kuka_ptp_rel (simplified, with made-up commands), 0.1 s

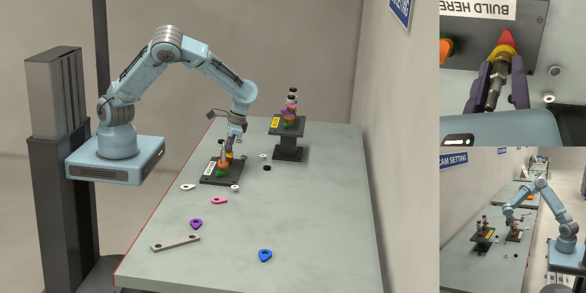R joints 38 43 54 110 -61 77 -1, 487 -23 85, -25 -7 -97, -27 96 0, 25. Torso joints 511. Base. Camera 790 -1773 783, -17 91 -37, 98 20 2

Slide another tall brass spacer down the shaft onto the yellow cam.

GRIP(36.2)
